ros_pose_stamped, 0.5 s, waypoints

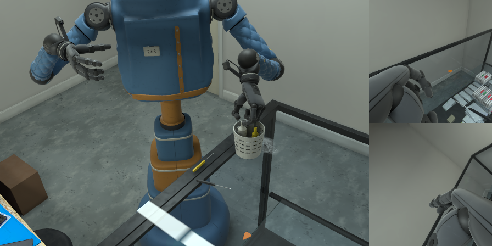R 454 -181 1426, 13 99 -2, 99 -13 -10, 96, tips 17 -13 122, 29 106 124, 6 107 125, -18 107 121. L 526 239 1180, 25 -44 -86, -88 -48 -1, 13, tips 17 -25 107, 26 -66 108, 6 -43 74, -13 -40 66. Camera 1527 41 1934, -81 1 -59, 6 100 -6
right_pose: {position: {x: 0.4543, y: -0.1807, z: 1.4257}, orientation: {x: -0.561, y: -0.443, z: -0.500, w: 0.489}}
right_gripper: {position: 0.0960}
right_thumb: {thumb_x: 0.0168, thumb_y: -0.0127, thumb_z: 0.1219}
right_index: {index_x: 0.0291, index_y: 0.1059, index_z: 0.1235}
right_middle: {middle_x: 0.0056, middle_y: 0.1070, middle_z: 0.1246}
right_ring: {ring_x: -0.0180, ring_y: 0.1068, ring_z: 0.1211}
left_pose: {position: {x: 0.5261, y: 0.2391, z: 1.1796}, orientation: {x: 0.830, y: -0.492, z: 0.229, w: 0.132}}
left_gripper: {position: 0.0133}
left_thumb: {thumb_x: 0.0173, thumb_y: -0.0247, thumb_z: 0.1074}
left_index: {index_x: 0.0257, index_y: -0.0655, index_z: 0.1084}
left_middle: {middle_x: 0.0056, middle_y: -0.0433, middle_z: 0.0744}
left_ring: {ring_x: -0.0131, ring_y: -0.0402, ring_z: 0.0663}

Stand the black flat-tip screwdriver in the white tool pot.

right_pose: {position: {x: 0.4543, y: -0.1812, z: 1.4257}, orientation: {x: -0.560, y: -0.444, z: -0.500, w: 0.488}}
left_pose: {position: {x: 0.5611, y: 0.1529, z: 1.1188}, orientation: {x: 0.762, y: -0.644, z: 0.053, w: -0.040}}
left_gripper: {position: 0.0134}
left_thumb: {thumb_x: 0.0173, thumb_y: -0.0250, thumb_z: 0.1083}
left_index: {index_x: 0.0258, index_y: -0.0663, index_z: 0.1091}
left_middle: {middle_x: 0.0056, middle_y: -0.0439, middle_z: 0.0752}
left_ring: {ring_x: -0.0131, ring_y: -0.0402, ring_z: 0.0672}
